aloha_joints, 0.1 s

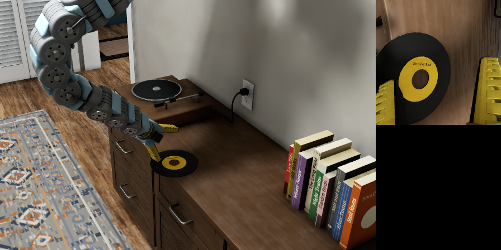R joints -102 -20 -8 28 -148 3 -138, 50 88 71, -17 68 -72, -18 69 70, 92. Torso joints 501. Base. Camera 1265 -533 927, -75 44 -49, 50 87 1
[-1.786, -0.356, -0.135, 0.494, -2.588, 0.059, -2.402, 1.00, 0.501, 0.000, 0.000, 0.000]

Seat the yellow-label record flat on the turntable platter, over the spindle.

[-1.963, -0.355, -0.267, 0.475, -2.581, 0.001, -2.480, 1.00, 0.501, 0.000, 0.000, 0.000]
